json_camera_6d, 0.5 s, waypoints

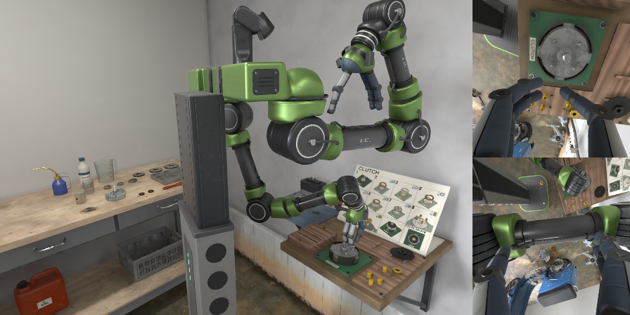R 315 -136 775, 4 96 27, 93 -13 34, 126, tips 0 -75 146, 12 74 147, -12 74 147. L 448 317 1112, 1 97 24, 79 -15 59, 25, tips 0 22 145, 12 -21 146, -12 -21 147. Base. Camera 1576, -4 -96 -27
{"right": {"position": [0.315, -0.136, 0.775], "rotation": [-0.359, -0.238, 0.903, 0.933, -0.127, 0.337], "gripper": 0.126, "thumb": [0.000, -0.075, 0.146], "index": [0.012, 0.074, 0.147], "middle": [-0.012, 0.074, 0.147]}, "left": {"position": [0.448, 0.317, 1.112], "rotation": [-0.611, -0.187, 0.769, 0.792, -0.154, 0.591], "gripper": 0.025, "thumb": [0.000, 0.022, 0.145], "index": [0.012, -0.021, 0.146], "middle": [-0.012, -0.021, 0.147]}, "base": [0.000, 0.000, 0.000]}

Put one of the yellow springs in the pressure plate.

{"right": {"position": [0.315, -0.136, 0.774], "rotation": [-0.358, -0.237, 0.903, 0.933, -0.127, 0.337], "gripper": 0.126, "thumb": [0.000, -0.075, 0.146], "index": [0.012, 0.074, 0.147], "middle": [-0.012, 0.074, 0.147]}, "left": {"position": [0.475, 0.383, 1.020], "rotation": [-0.601, -0.196, 0.775, 0.799, -0.168, 0.577], "gripper": 0.013, "thumb": [0.000, 0.017, 0.144], "index": [0.012, -0.015, 0.145], "middle": [-0.012, -0.015, 0.146]}, "base": [0.000, 0.000, 0.000]}
